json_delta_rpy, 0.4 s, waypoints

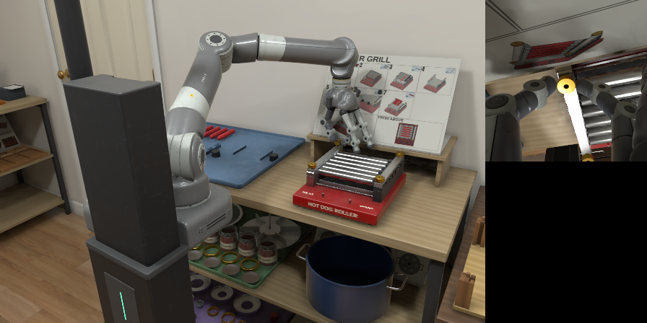R 647 -151 125, 0 0 -100, -22 -97 0, 24, tips 0 -25 175, 30 103 173, 0 23 178, -30 95 176. Base. Camera -592 -725 620, 72 58 -39, 61 -79 -5

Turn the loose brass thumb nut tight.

{"arm": {"position": {"x": -1.6, "y": -1.0, "z": 13.6}, "rotation": {"roll": 0.2, "pitch": -1.0, "yaw": 3.5}, "thumb": {"thumb_x": 0.0, "thumb_y": -0.7, "thumb_z": 0.0}, "index": {"index_x": 0.0, "index_y": 7.9, "index_z": -6.0}, "middle": {"middle_x": 0.0, "middle_y": 0.0, "middle_z": -0.2}, "ring": {"ring_x": 0.0, "ring_y": 12.5, "ring_z": -7.0}}}
